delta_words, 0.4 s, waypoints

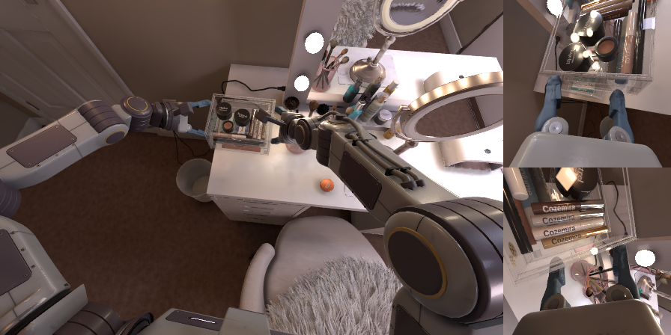R 72 484 313, -29 76 58, 10 -58 81, 72. L -130 482 335, 74 59 33, -10 58 -81, 72. Base. Camera 1412, 0 93 36, 100 0 0

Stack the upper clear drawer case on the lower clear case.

R left 7 away 38 ccw 1 tipleft 1 open 1 L right 5 away 38 tipaway 0 B500500500
